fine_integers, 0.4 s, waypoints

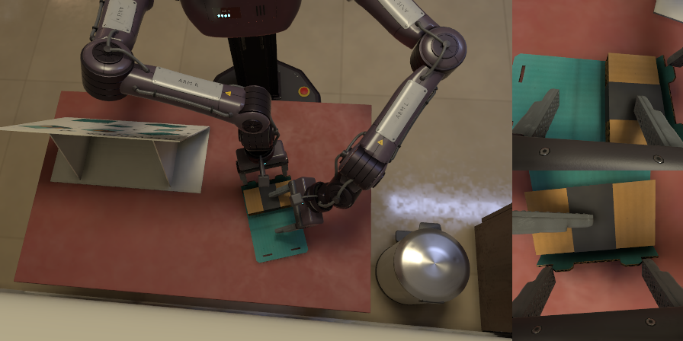R 469 32 43, 15 2 -99, 18 -98 0, 93. L 567 61 43, 5 -70 -71, -99 -13 6, 80. Base. Camera 815 75 1114, -32 -6 -95, 3 100 -7
46896,3168,4309,-31104,-2807,-2313,9294,56705,6134,4254,18863,-16198,7197,8043,0,0,0

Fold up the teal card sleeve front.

48133,3402,3717,-30797,-2763,-3976,8688,56603,6119,3466,18872,-16383,7122,8065,4,2,1
